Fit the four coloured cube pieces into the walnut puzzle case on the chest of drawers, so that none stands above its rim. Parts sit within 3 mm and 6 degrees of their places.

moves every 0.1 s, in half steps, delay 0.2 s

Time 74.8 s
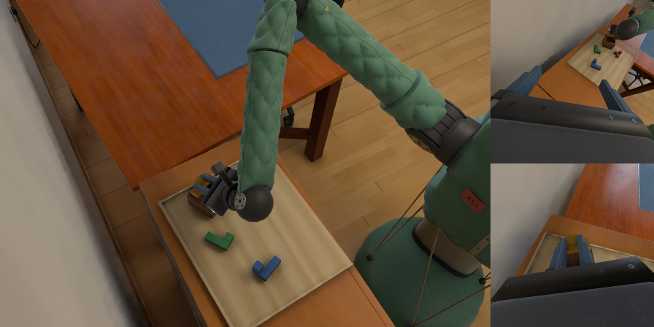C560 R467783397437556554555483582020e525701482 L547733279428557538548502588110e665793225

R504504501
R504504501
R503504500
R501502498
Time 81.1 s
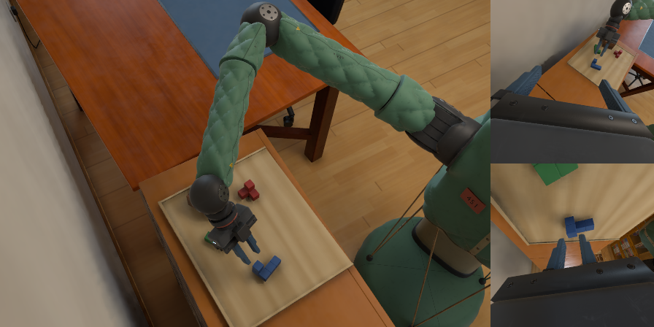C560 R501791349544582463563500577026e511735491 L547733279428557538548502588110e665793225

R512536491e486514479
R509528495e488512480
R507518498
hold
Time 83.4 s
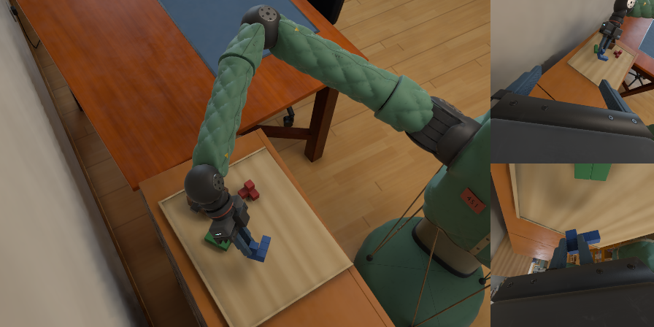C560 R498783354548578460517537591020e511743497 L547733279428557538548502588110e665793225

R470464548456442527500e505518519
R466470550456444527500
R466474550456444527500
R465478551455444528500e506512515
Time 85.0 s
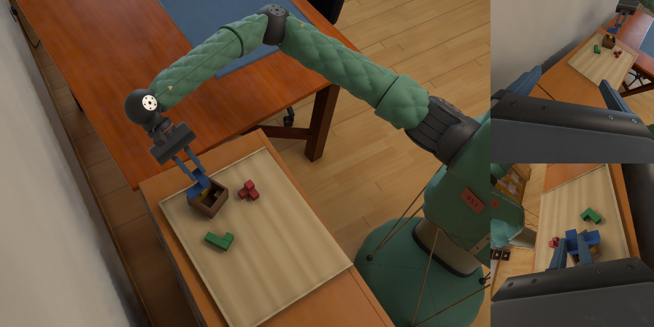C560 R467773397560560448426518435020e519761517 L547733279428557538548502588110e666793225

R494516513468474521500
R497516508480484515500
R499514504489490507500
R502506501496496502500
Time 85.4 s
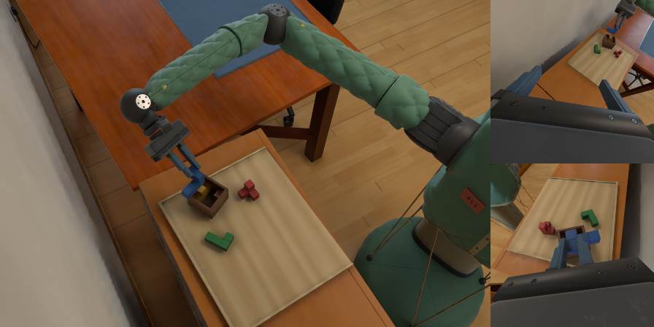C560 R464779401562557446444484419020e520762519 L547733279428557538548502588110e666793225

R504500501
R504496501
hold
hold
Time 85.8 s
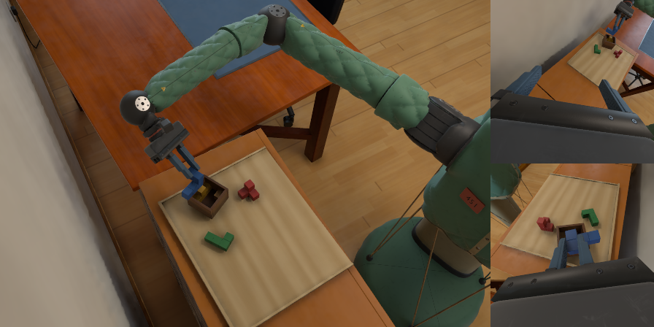C560 R464780402562557446445482418020e520762519 L547733279428557538548502588110e666793225

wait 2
R523496500
R540498501
R546500503
R540500504
R530502501
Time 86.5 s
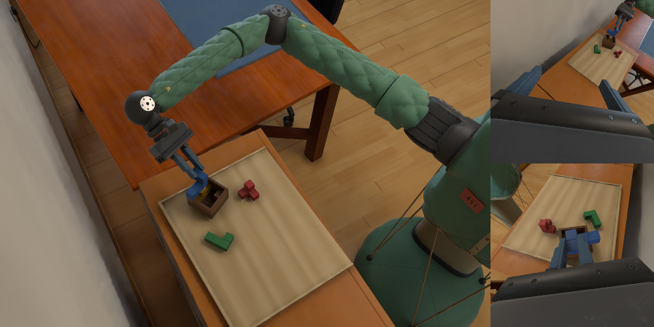C560 R468780401562557446445483418020e522765522 L547733279428557538548502588110e666793225

R516504500
R507502501
hold
hold
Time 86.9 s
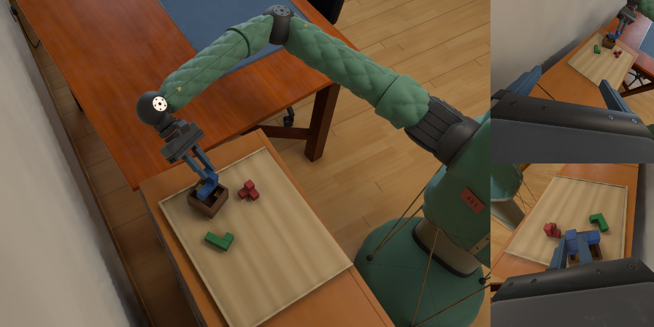C560 R474782402562557446445483418020e524768525 L547733279428557538548502588110e666793225

hold
hold
R503498500502500501500
R503500500
R504502498
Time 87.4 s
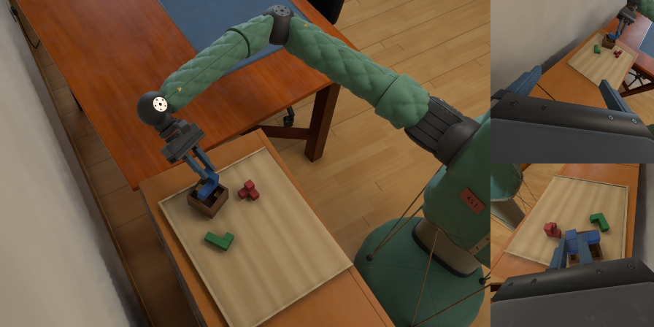C560 R474782402562557446445483418020e524768525 L547733279428557538548502588110e666793225

R503504500
R504504501
R504506501
R504506501
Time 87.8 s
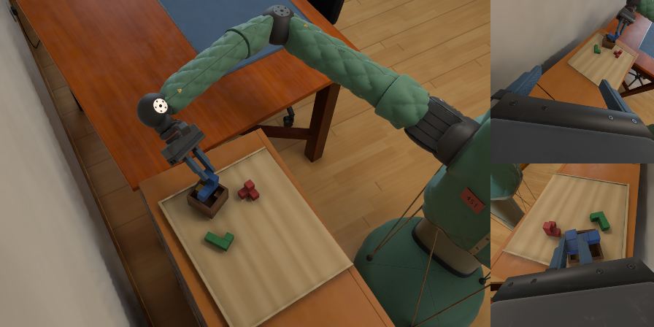C560 R474783402562557447445483418020e524768525 L547733279428557538548502588110e666793225

R503502502
R505500504
R503500500508500496500
R501500496515500491500
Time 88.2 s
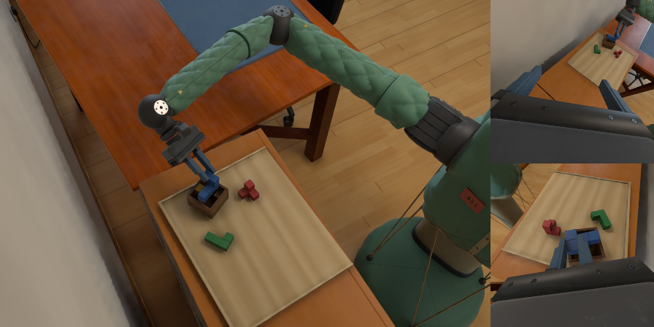C560 R474785402562557447445483418020e524769525 L547733279428557538548502588110e666793225

R501500493516500490500
R499500494517500488500
R498500499513500493500
R498502503
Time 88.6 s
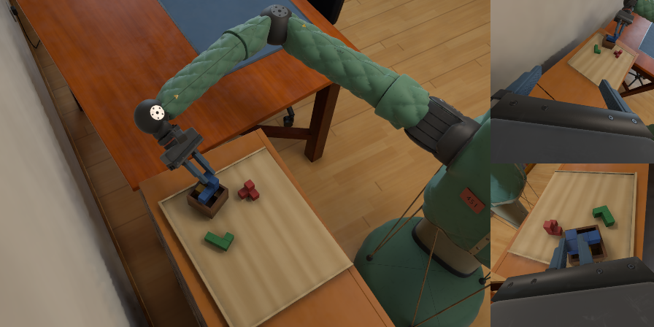C560 R473786401566558452444495417020e522766522 L547733279428557538548502588110e666793225

R497502508501500498500
R501504506
R503506502
R503506500
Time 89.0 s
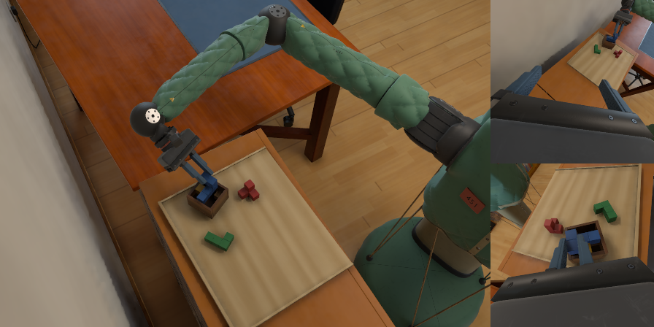C560 R472787402568558455444500417020e521763520 L547733279428557538548502588110e665793225

R503506500
R504508501
R504508501
R503506502
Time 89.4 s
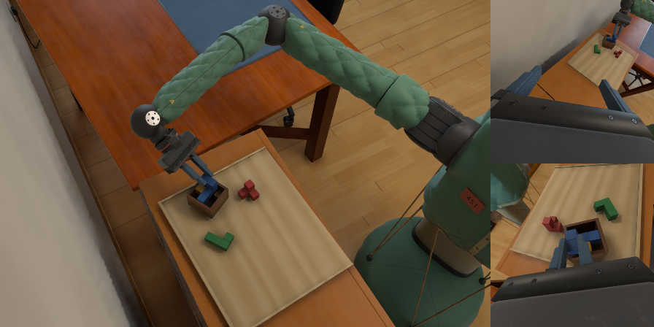C560 R472790402568558455445500417020e521764520 L547733279428557538548502588110e666793225

R503502502
hold
R503498500
hold
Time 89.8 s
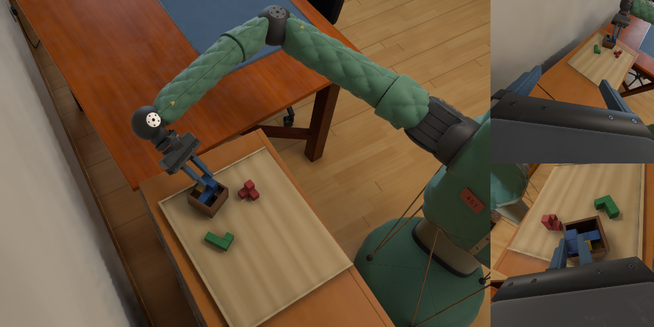C560 R472791402568558455444500417020e521764521 L547733279428557538548502588110e666793225

R503496500500500500514
R503496500500500500509
hold
hold
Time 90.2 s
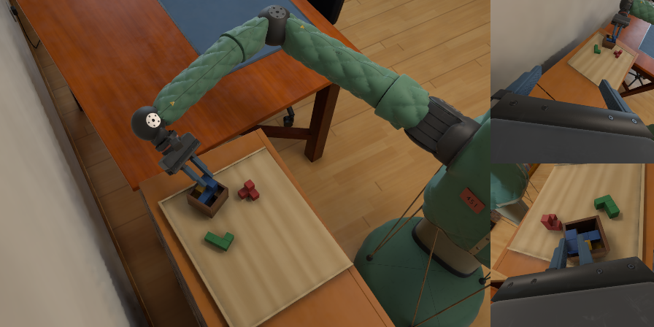C560 R472792402568558455445501417022e521764520 L547733279428557538548502588110e666793225

hold
hold
R504494501499500502500
R504482501499500504500
R506470502499498507500
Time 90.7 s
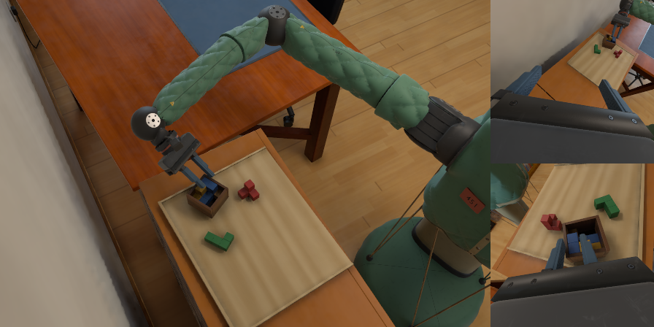C560 R472792402568558455445500417029e521764520 L547733279428557538548502588110e666793225

R514470501493492522500
R522478502488486541500
R532486505486480553500
R539486505487476559500
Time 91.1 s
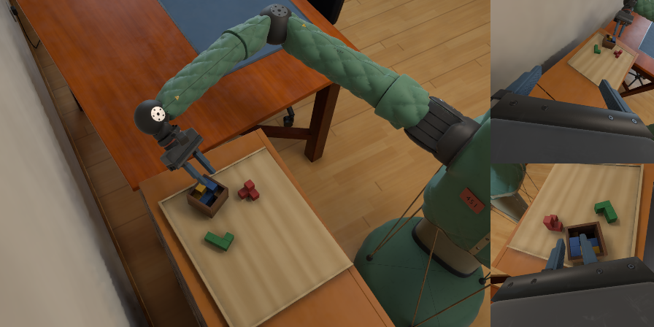C560 R474787402562565455449490415029e522764522 L547733279428557538548502588110e666793225

R543490506489474560500
R545492505490474558500
R548496504494472556500
R550498504497470559500
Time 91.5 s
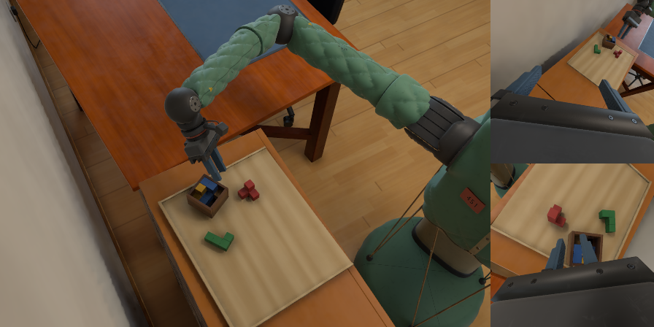C560 R482785403537583457475464410029e527772529 L547733279428557538548502588110e666793225

R549500505500470558500e516522518
R549500505503468558500
R548502504507468556500
R545506505510468556500
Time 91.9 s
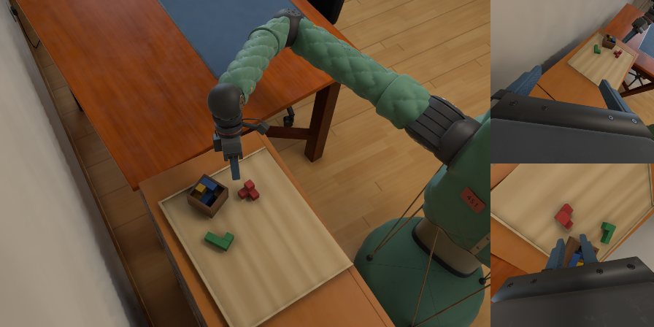C560 R492786404506592461514460409029e532780534 L547733279428557538548502588110e666793225

R540508504512470553500
R532508502514474547500
R524508501513478541500
R517508501511482531500e505496507
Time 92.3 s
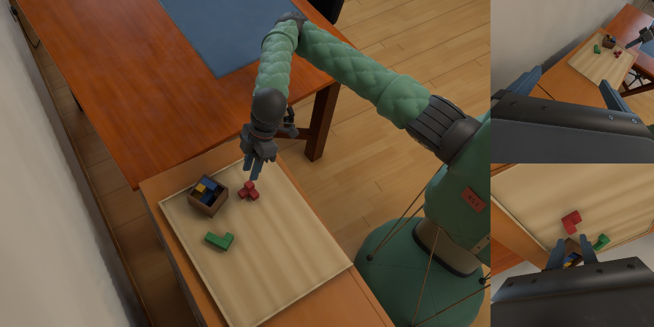C560 R501788405477591466548480414029e536786537 L547733279428557538548502588110e666793225

R510506500508488522500e502492504
R507506498506492515500
hold
hold
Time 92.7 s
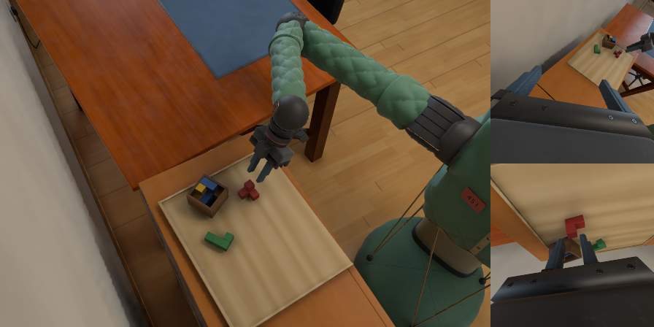C560 R503790405461587469560499420029e537788539 L547733279428557538548502588110e665793225

R504498501
hold
hold
hold
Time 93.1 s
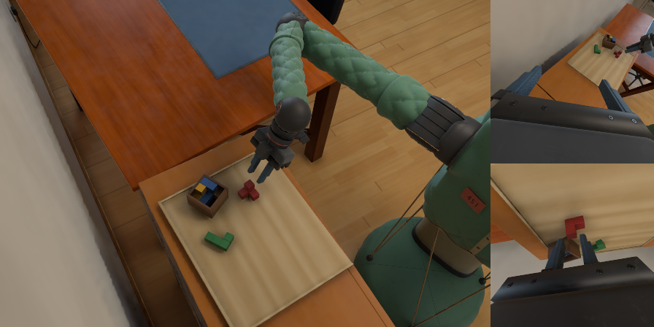C560 R503791405460586470561500420029e537788539 L547733279428557538548502588110e665793225

R498510499500500500504
R494526498
R492532497500502500500
R495530496
R498522496500500500500
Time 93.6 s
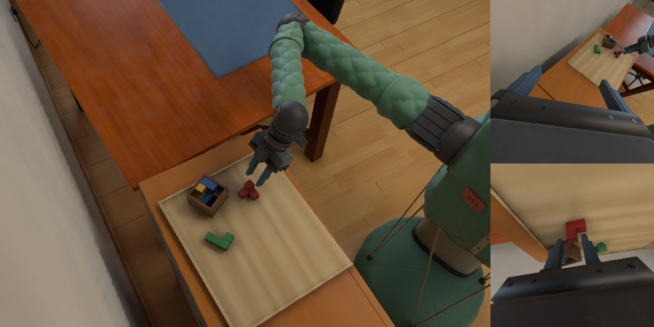C560 R502795405460586470560500420033e538789539 L547733279428557538548502588110e665793225

R501512498
R503504500
hold
hold
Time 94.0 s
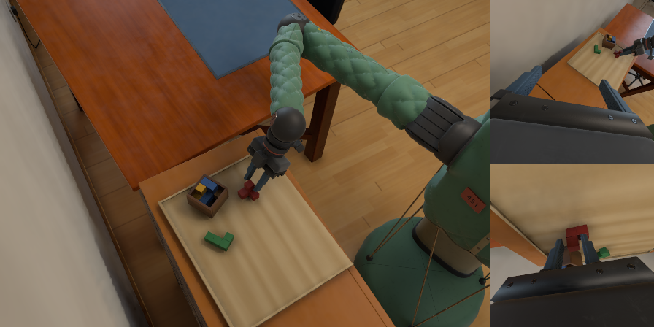C560 R501800404460587470560500420033e539790540 L547733279428557538548502588110e665793225

R503496500500500500467
hold
hold
hold
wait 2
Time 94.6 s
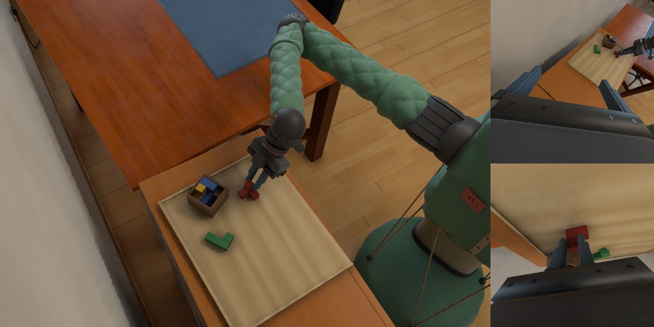C560 R501800404460587470560500420021e539790540 L547733279428557538548502588110e665793225

R503494500
R503478500
R503460500497504500500
R498450499485522493500
R494446498471540488500
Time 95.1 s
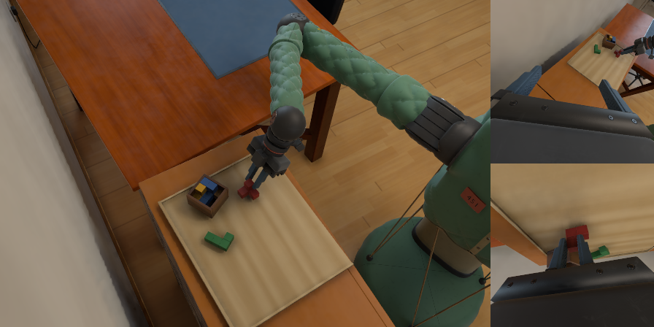C560 R501797404460587470560500420020e538789539 L547733279428557538548502588110e665793225

R491444495461552482500
R485446493456558478500
R481452492453560476500
R479458491451560475500e502494501
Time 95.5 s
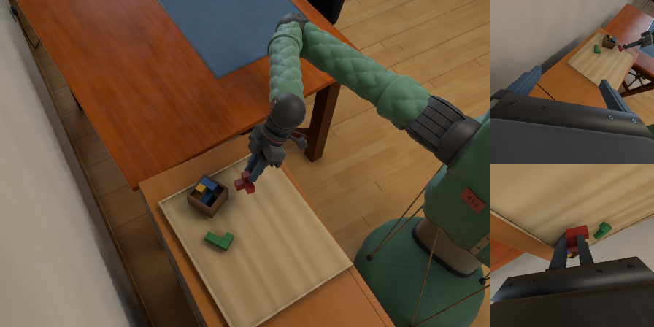C560 R499786403459583463530474408020e537789539 L547733279428557538548502588110e665793225

R476464491451560472500
R476470491451558469500
R475474490449558468500
R475478490449556465500
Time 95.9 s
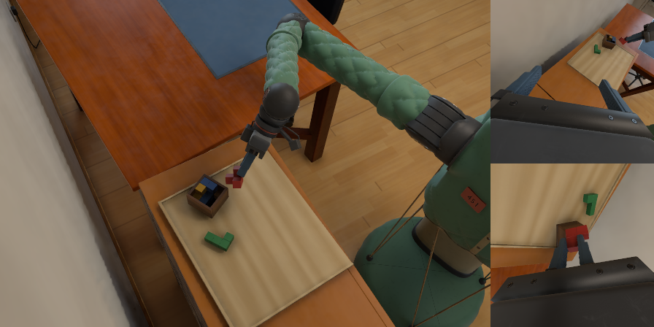C560 R493778401456577453480441422020e538789539 L547733279428557538548502588110e666793225

R475482490447554464500
R475488490447554461500
R475492490448552459500
R473494492447550458500e508508506
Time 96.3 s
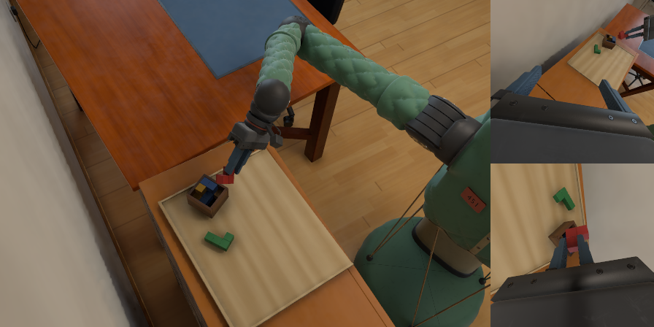C560 R487775399455569444437430466020e539792539 L547733279428557538548502588110e666793225

R476500491446548455500
R479506491447546454500
R482508494451542456500
R485514496454536459500
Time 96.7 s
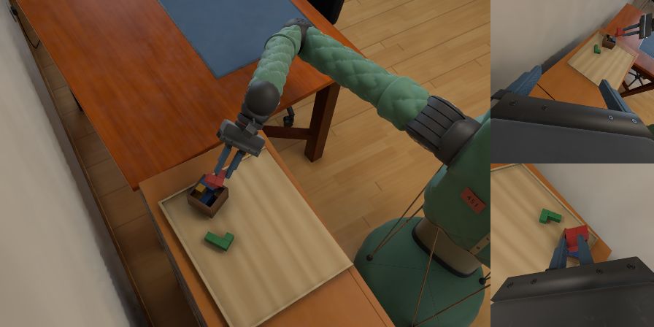C560 R481775397453560435414454519020e541796541 L547733279428557538548502588110e666793225

R492516497462528468500
R497514498471522475500
R498514499481514482500
R501512498490506490500e505498507
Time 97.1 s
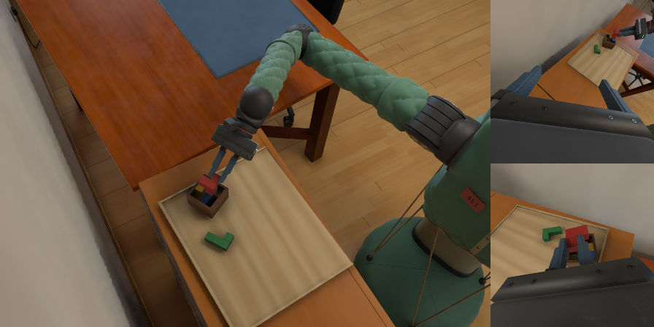C560 R478779396452552429414490551020e544803542 L547733279428557538548502588110e665793225

R503506500495504496500e502492504
hold
hold
hold
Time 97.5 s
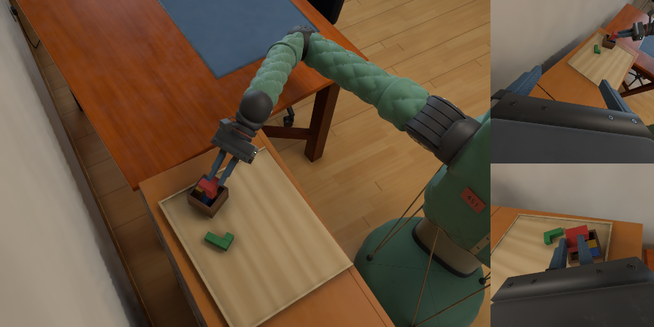C560 R477781396452550428417500556020e546805542 L547733279428557538548502588110e666793225

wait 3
R503500500
R503504500
R503506500
R503508500500498500500
R504508501
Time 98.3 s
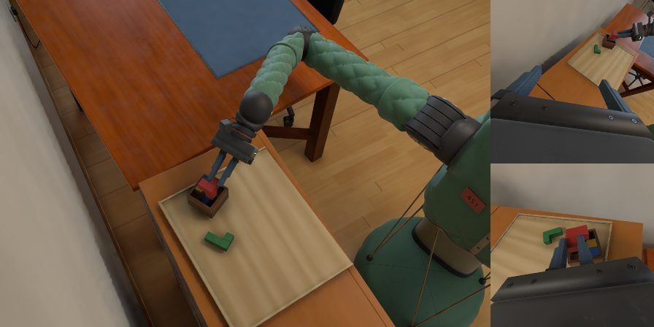C560 R477782396452550428417500556020e546806543 L547733279428557538548502588110e666793225

R504508501
R504506498
R507504498
R508504499
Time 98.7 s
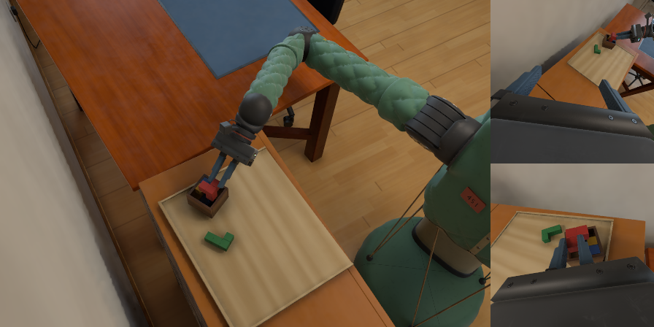C560 R477785396452550428417500555020e547807543 L547733279428557538548502588110e666793225

R510504500
R511504499
R508504499
R503506500
